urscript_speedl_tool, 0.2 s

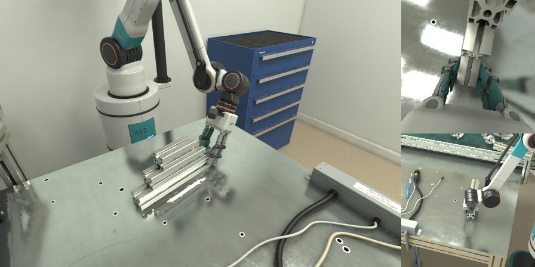R 24 470 603, -35 87 -34, -69 0 72, 45. Camera 505, 0 54 84, 100 0 0

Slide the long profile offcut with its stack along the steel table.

speedl(in_tool([-0.119, 0.117, -0.065, 0.07, 0.00, -0.13]), a=5)
rq_move(192)
